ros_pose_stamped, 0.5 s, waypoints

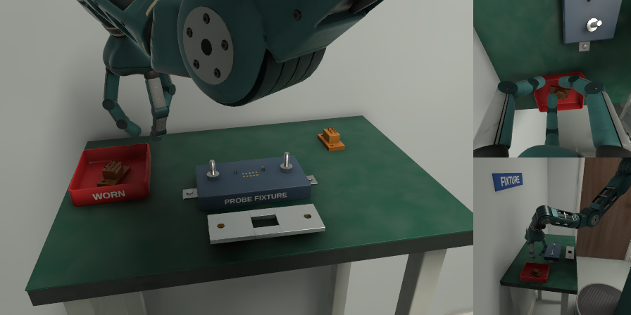R 354 464 82, 0 1 -100, -99 10 0, 28, tips 0 -23 152, 19 11 152, -19 11 152. Base. Camera -102 129 326, 81 34 -48, 37 -93 -4
pose: {position: {x: 0.3542, y: 0.4641, z: 0.0824}, orientation: {x: -0.671, y: 0.742, z: 0.002, w: 0.004}}
gripper: {position: 0.0281}
thumb: {thumb_x: 0.0000, thumb_y: -0.0227, thumb_z: 0.1522}
index: {index_x: 0.0192, index_y: 0.0111, index_z: 0.1519}
middle: {middle_x: -0.0192, middle_y: 0.0111, middle_z: 0.1518}
base: {forward: 0.0000, left: 0.0000, turn_left: 0.000}

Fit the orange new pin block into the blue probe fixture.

pose: {position: {x: 0.4445, y: 0.3493, z: 0.0824}, orientation: {x: -0.390, y: 0.921, z: -0.004, w: -0.014}}
gripper: {position: 0.0311}
thumb: {thumb_x: 0.0000, thumb_y: -0.0236, thumb_z: 0.1526}
index: {index_x: 0.0209, index_y: 0.0119, index_z: 0.1525}
middle: {middle_x: -0.0206, middle_y: 0.0123, middle_z: 0.1524}
